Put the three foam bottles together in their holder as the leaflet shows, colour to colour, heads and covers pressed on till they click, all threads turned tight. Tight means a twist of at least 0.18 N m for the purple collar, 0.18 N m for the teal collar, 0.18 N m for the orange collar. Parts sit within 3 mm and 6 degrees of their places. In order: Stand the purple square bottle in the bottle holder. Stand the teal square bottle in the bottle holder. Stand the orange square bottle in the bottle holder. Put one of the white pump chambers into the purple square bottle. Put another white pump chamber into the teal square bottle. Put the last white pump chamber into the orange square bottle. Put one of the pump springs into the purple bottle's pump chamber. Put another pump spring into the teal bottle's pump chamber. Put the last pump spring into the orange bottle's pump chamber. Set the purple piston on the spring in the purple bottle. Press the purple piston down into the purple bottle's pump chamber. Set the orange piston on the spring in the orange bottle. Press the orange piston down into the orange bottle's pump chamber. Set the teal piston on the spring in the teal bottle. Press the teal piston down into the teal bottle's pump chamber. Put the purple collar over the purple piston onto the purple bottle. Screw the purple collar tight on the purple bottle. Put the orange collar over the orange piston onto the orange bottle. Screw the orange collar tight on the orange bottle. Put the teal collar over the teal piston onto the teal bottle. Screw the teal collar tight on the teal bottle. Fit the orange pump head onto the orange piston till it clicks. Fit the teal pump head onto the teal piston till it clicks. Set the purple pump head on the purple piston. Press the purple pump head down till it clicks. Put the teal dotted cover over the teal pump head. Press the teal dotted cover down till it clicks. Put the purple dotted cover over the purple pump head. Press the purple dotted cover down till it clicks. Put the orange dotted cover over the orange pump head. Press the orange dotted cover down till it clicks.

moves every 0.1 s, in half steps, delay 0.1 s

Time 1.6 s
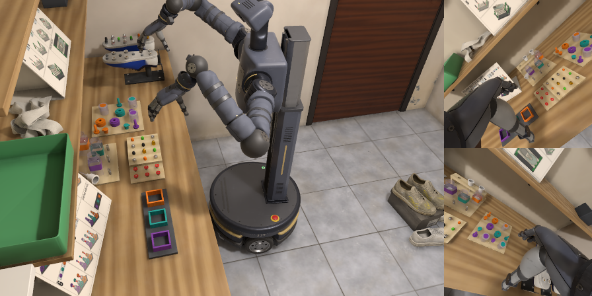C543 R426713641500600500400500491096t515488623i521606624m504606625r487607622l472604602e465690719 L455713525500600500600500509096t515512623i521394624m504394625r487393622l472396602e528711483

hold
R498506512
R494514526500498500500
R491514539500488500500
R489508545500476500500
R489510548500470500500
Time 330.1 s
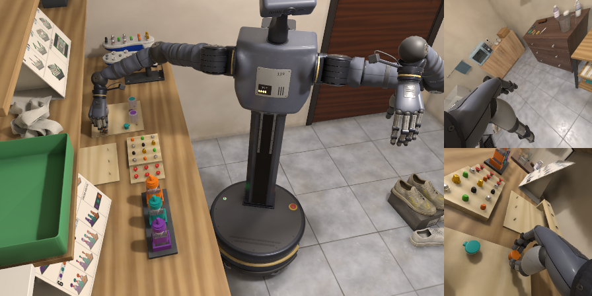C543 R367788594500600496498496400017t515529625i524561626m507562625r490540566l479539559e435709627 L624679466500600500515500599096t515512623i521394624m504394625r487393622l472396602e682677528

R500498500i499492498m500494498r500500497
R500486500r500500497l501500498
R504470495500498500500l501501498
R515460481502492501500r500500497l500500498
R529454462502484501500r500500497l500500498
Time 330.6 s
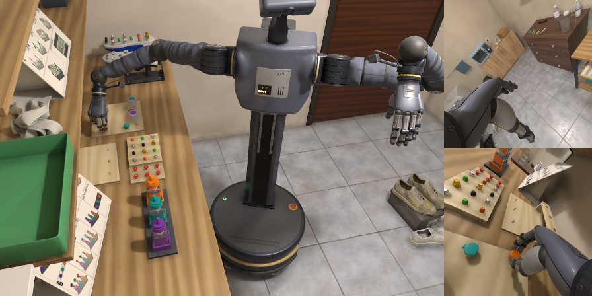C543 R367784594500600496499496400016t515530624i524560626m507562625r490540561l479540555e435707628 L624678466500600500515500599096t515512623i521394624m504394625r487393622l472396602e682677528

R543458442502476501500
R553464430500470503500r500501497l500501498
R558470423500468503500
R559474422500466503500t502513496i498492497m499493497l500501498
R559476422499466502500r500501499e486474491
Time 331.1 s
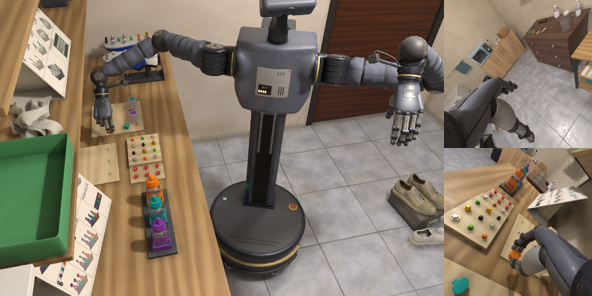C543 R381773575498600498525498403016t515530624i524560626m507562625r490541557l478541552e437698633 L624679466500600500515500599096t515512623i521394624m504394625r487393622l472396602e682677528

R561478423500466500500t502514496l500501499e485478487
R562480422502466501500r499501499
R562480422500466503500
R562478424499468502500
R562478424499468502500r500501499
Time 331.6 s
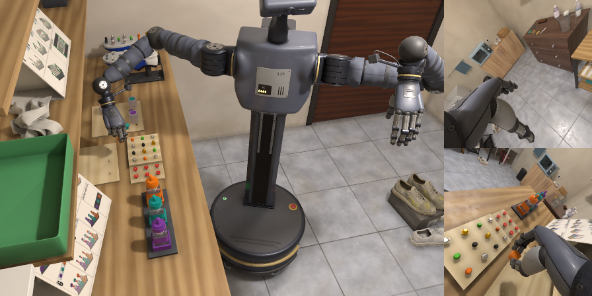C543 R398767554496600497555500417016t515530624i524560625m506561625r490542556l478542551e433693629 L624679466500600500515500599096t515512623i521394624m504394625r487393622l472396602e682677528

R564476426500466503500
R564474426500466503500
R564472429502466501500
R566470430502466501500
R563468430502466501500
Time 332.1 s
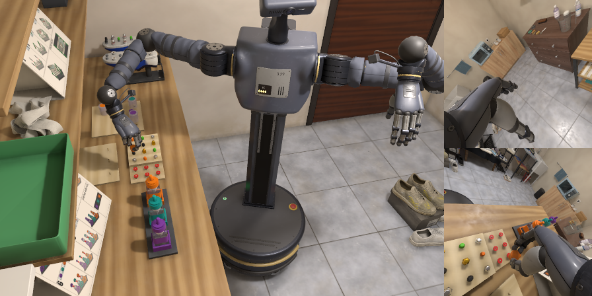C543 R415760533495600497579502438016t515530624i524560625m506561625r490543556l478542551e425690618 L624679466500600500515500599096t515512623i521394624m504394625r487393622l472396602e682677528

R561464429501466498500
R558464426501466498500
R555466424503466497500
R548468417502466494500
R539474413502468494500
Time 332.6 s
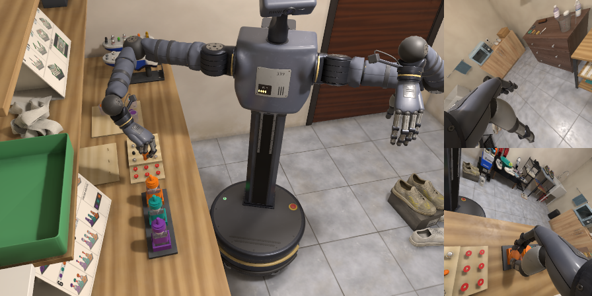C543 R431751513497600497595502468016t515530624i524560625m506561625r490543556l478542551e415688598 L624678466500600500515500599096t515512623i521394624m504394625r487393622l472396602e682677528

R531482412502470494500
R525492417504472493500t501515496i499491497
R517504439502480494500
R511512462500488497500m500493497
R503510484t502516495
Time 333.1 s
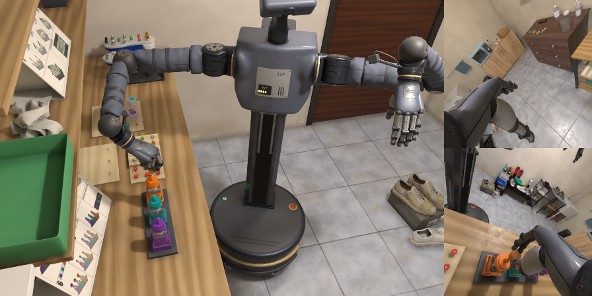C543 R438749492503600500600497491016t514530624i524560625m506561625r490543556l478542551e412687568 L624679465500600500515500599096t515512623i521394624m504394625r487393622l472396602e682677528

hold
R499500502498500499500t502514497i498493498m500494498
Rt502513497
hold
R500500500502504501500
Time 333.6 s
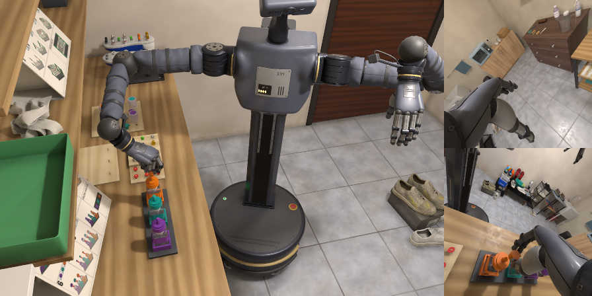C543 R439749491504600499600496493016t514530625i524560626m507562625r490543556l478542551e412687565 L624679466500600500515500599096t515512623i521394624m504394625r487393622l472396602e682677528

R502500501502528501500
R502498501503556500500
R499498502503580500500
R499500502503594500500
R500500503503592500500t503515496i498492497m499493497
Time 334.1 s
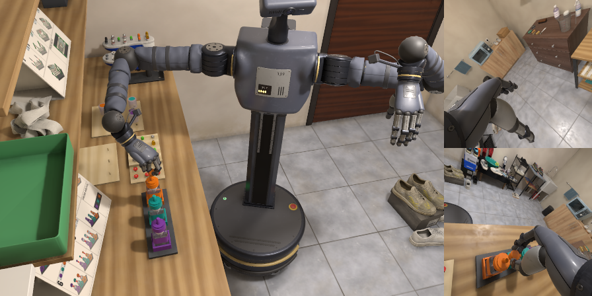C543 R438749491503600500585497448016t514530625i524560626m507562625r490543556l478542551e411687575 L624679466500600500515500599096t515512623i521394624m504394625r487393622l472396602e682677528

R502500501503584500500t503516495i498491497m499492497
R501498498501578498500t503518494i498490496m499492496e509504546
R500500500501574498500
R500500500503572500500
R500500500504572501500
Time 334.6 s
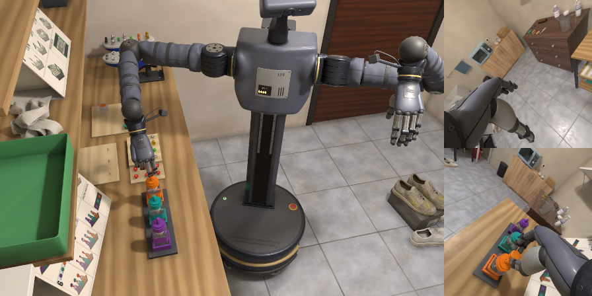C543 R439750491504600500526499403015t515530624i523560625m506561625r490543556l478542551e413688590 L624679466500600500515500599096t515512623i521394624m504394625r487393622l472396602e682677527

R500500500503572500500
R500500500503574500500
R498500499503580500500
R498500496503588500500
R500500497504594501500e491500417
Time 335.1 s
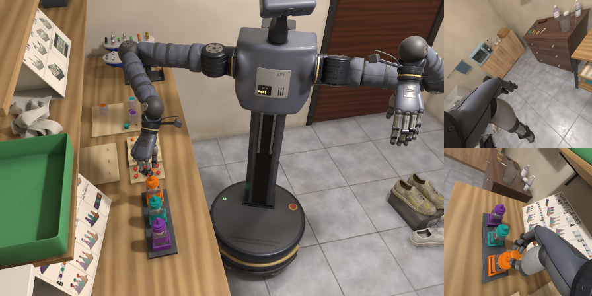C543 R439750491505600500456502410015t515530624i523560625m506561625r490543556l478542551e412687587 L624678466500600500515500599096t515512623i521394624m504394625r487393622l472396602e682677527

R500500500504600501500e497492397 Le501496506
R498500499504602501500t501518495m500493497
R497498497506602502500
R500500500507594501500
R502500501506580499500e515498422
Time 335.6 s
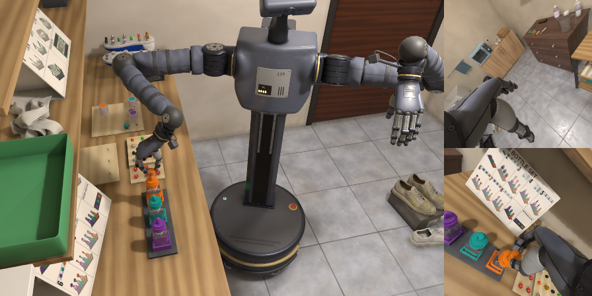C543 R439749491504600499402504482016t514530624i523560625m506561625r490543556l478542551e412687561 L624679466500600500515500599096t515512623i521394624m504394625r487393622l472396602e682677528

R502500501503552500500
R500500500502522501500
hold
hold
hold
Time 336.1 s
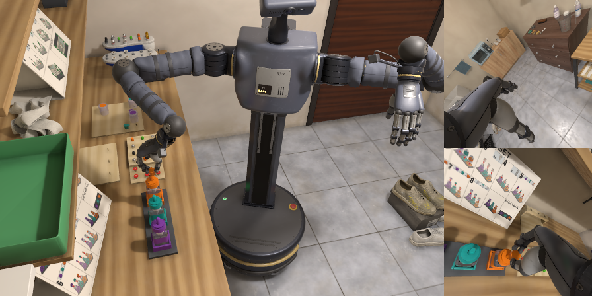C543 R439749491503600500401503514016t514530625i523560625m506561625r490543556l478542551e415686550 L624679466500600500515500599096t515512623i521394624m504394625r487393622l472396602e682676528

R496504502501498506500
R493506505501498511500
R493512505
R497516503502500504500
R499518502
